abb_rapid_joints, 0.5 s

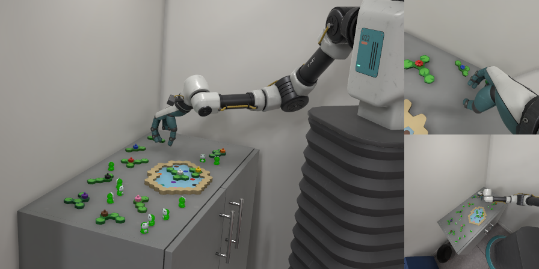R joints -2 42 92 9 -69 63, 410 -550 48, 1 0 -100, 57 -82 1, 35, tips 15 22 125, 23 72 125, 7 71 125, -10 39 65, -21 39 59. Torso joints 397. Base. Camera 895 1029 607, -35 -89 -31, -94 34 7
MoveAbsJ [-2.0,41.9,91.5,9.3,-68.6,63.4], vmax, fine, tool0;
g_MoveTo 35.1;
Set_thumb [15.3,21.6,124.5];
Set_index [23.4,72.0,125.2];
Set_middle [6.6,71.4,125.0];
Set_ring [-9.9,39.3,65.1];
Set_little [-21.4,38.8,59.2];
Set_torso [396.9];
Set_base [0.0,0.0,0.0];

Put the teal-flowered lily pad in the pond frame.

MoveAbsJ [19.0,41.1,59.2,2.3,-72.3,75.6], vmax, fine, tool0;
g_MoveTo 35.3;
Set_thumb [15.2,21.7,124.5];
Set_index [23.4,72.1,125.2];
Set_middle [6.6,71.5,125.0];
Set_ring [-9.8,40.4,65.4];
Set_little [-20.7,39.0,59.3];
